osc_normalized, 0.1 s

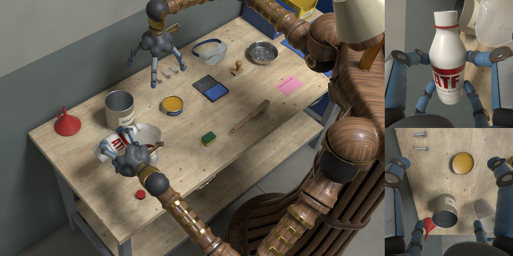R 712 -321 251, 0 0 -100, 0 100 0, 195, tips 0 -110 179, 109 0 179, 0 109 179, -109 0 179. L 818 56 197, 60 -75 -28, -77 -44 -46, 87, tips 0 55 178, 52 -7 177, 3 -51 178, -54 6 178. Camera 582 1082 1624, -2 -62 -78, -100 -6 7

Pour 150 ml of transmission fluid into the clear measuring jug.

[0.000, 0.000, 0.000, 0.000, 0.000, 0.000, -1.00, 0.000, 0.000, 0.000, 0.000, 0.000, 0.000, 0.000, 0.000, 0.000, 0.000, 0.000, 0.000, -0.003, -0.001, -0.002, -0.025, 0.018, 0.004, 0.27, 0.000, -0.011, -0.006, 0.000, 0.000, 0.000, 0.003, 0.010, -0.001, 0.000, 0.000, 0.000]
